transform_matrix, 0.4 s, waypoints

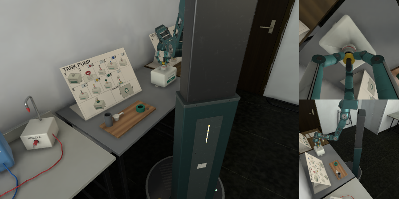R 535 8 160, 0 0 -100, -86 50 0, 22, tips 0 -20 151, 17 10 151, -16 9 151. Base. Camera -737 350 692, 83 -15 -54, -20 -98 -3
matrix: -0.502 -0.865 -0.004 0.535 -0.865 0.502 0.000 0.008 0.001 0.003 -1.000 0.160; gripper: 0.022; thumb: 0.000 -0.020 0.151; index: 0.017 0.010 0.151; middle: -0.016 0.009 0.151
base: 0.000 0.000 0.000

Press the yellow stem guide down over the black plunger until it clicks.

matrix: -0.502 -0.865 -0.001 0.534 -0.865 0.502 0.001 0.008 0.000 0.002 -1.000 0.142; gripper: 0.007; thumb: 0.000 0.008 0.134; index: -0.019 -0.008 0.123; middle: 0.020 -0.009 0.123
base: 0.000 0.000 -0.001
